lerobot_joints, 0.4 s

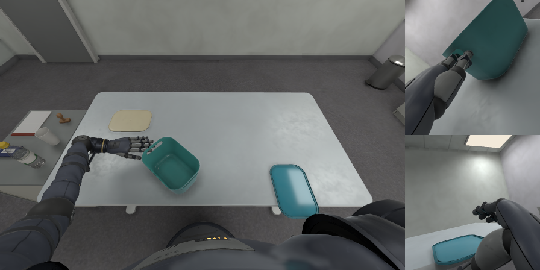R joints -50 40 -36 77 64 101 26, 116 -384 800, 96 15 -25, 29 -67 69, 96, tips 15 -12 123, 21 106 124, 4 106 125, -13 107 122, -28 104 102. L joints 31 25 -13 45 93 -93 -114, 517 230 782, 5 -49 -87, 11 87 -49, 30, tips 56 -104 74, 27 -143 97, 5 -153 102, -18 -145 97, -40 -122 87. Torso joints 746. Camera 122 -11 1447, 57 -9 -82, -15 -99 0
{"right_j1.pos": -50.2, "right_j2.pos": 40.4, "right_j3.pos": -35.8, "right_j4.pos": 77.5, "right_j5.pos": 63.9, "right_j6.pos": 101.1, "right_j7.pos": 25.8, "right_grip.pos": 100, "right_thumb_x.pos": 15.1, "right_thumb_y.pos": -12.2, "right_thumb_z.pos": 122.9, "right_index_x.pos": 21.2, "right_index_y.pos": 105.7, "right_index_z.pos": 123.9, "right_middle_x.pos": 4.2, "right_middle_y.pos": 106.3, "right_middle_z.pos": 125.4, "right_ring_x.pos": -12.9, "right_ring_y.pos": 107.4, "right_ring_z.pos": 121.6, "right_little_x.pos": -28.4, "right_little_y.pos": 104.3, "right_little_z.pos": 102.2, "left_j1.pos": 31.0, "left_j2.pos": 24.7, "left_j3.pos": -12.7, "left_j4.pos": 44.8, "left_j5.pos": 93.2, "left_j6.pos": -93.4, "left_j7.pos": -113.9, "left_grip.pos": 31, "left_thumb_x.pos": 55.9, "left_thumb_y.pos": -103.6, "left_thumb_z.pos": 74.1, "left_index_x.pos": 26.8, "left_index_y.pos": -143.2, "left_index_z.pos": 96.9, "left_middle_x.pos": 4.6, "left_middle_y.pos": -153.4, "left_middle_z.pos": 102.0, "left_ring_x.pos": -17.5, "left_ring_y.pos": -144.6, "left_ring_z.pos": 97.1, "left_little_x.pos": -39.7, "left_little_y.pos": -121.8, "left_little_z.pos": 86.8, "t1.pos": 746.2}

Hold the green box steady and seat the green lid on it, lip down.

{"right_j1.pos": -46.9, "right_j2.pos": 42.5, "right_j3.pos": -42.9, "right_j4.pos": 77.7, "right_j5.pos": 71.2, "right_j6.pos": 102.8, "right_j7.pos": 35.6, "right_grip.pos": 71, "right_thumb_x.pos": 15.2, "right_thumb_y.pos": 7.3, "right_thumb_z.pos": 124.1, "right_index_x.pos": 21.2, "right_index_y.pos": 86.9, "right_index_z.pos": 125.2, "right_middle_x.pos": 4.3, "right_middle_y.pos": 90.9, "right_middle_z.pos": 125.4, "right_ring_x.pos": -12.8, "right_ring_y.pos": 91.1, "right_ring_z.pos": 121.7, "right_little_x.pos": -27.1, "right_little_y.pos": 91.9, "right_little_z.pos": 108.7, "left_j1.pos": 30.8, "left_j2.pos": 24.7, "left_j3.pos": -12.9, "left_j4.pos": 45.2, "left_j5.pos": 92.8, "left_j6.pos": -93.1, "left_j7.pos": -113.9, "left_grip.pos": 29, "left_thumb_x.pos": 55.9, "left_thumb_y.pos": -103.7, "left_thumb_z.pos": 74.0, "left_index_x.pos": 28.7, "left_index_y.pos": -140.0, "left_index_z.pos": 100.3, "left_middle_x.pos": 4.8, "left_middle_y.pos": -153.4, "left_middle_z.pos": 101.9, "left_ring_x.pos": -17.5, "left_ring_y.pos": -144.7, "left_ring_z.pos": 97.0, "left_little_x.pos": -40.5, "left_little_y.pos": -123.3, "left_little_z.pos": 84.5, "t1.pos": 746.0}
